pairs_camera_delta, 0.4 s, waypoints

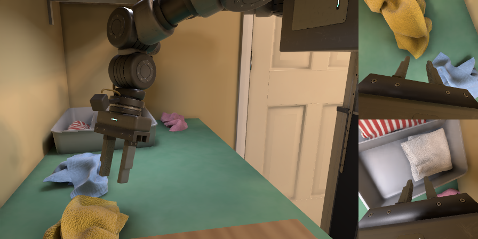R -172 -79 993, -29 86 43, -11 -48 87, 29. L -130 108 520, -17 98 -2, -82 -13 55, 43. Base. Camera 301, 0 -97 -24

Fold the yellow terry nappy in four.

R: position x=+42 y=+9 z=-44 rotation rx=-7.7 ry=+12.2 rz=+1.6 | L: position x=+1 y=+23 z=+4 rotation rx=+0.0 ry=+1.1 rz=+0.3 | base forward=+0 left=+0 turn_left=+0.0
